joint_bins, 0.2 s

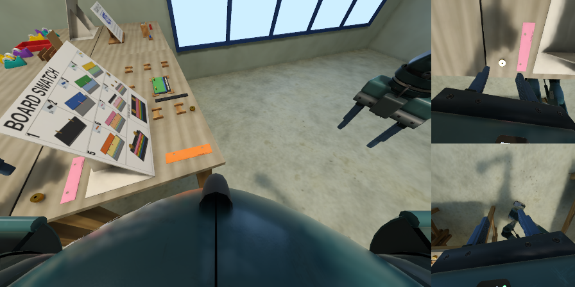R joints 125 80 -110 120 -78 99 -82, 351 -358 151, 0 0 -100, -85 -52 0, 62. L joints 113 109 -93 119 92 -111 19, 252 500 133, -1 1 -100, 16 -99 -1, 57. Torso joints 376. Base. Head 0 52. Camera 104 0 417, 62 0 -78, 0 -100 0

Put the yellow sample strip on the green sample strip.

123 110 127 137 132 114 155 130 109 109 131 110 127 145 132 129 129 128 128 128 128 128
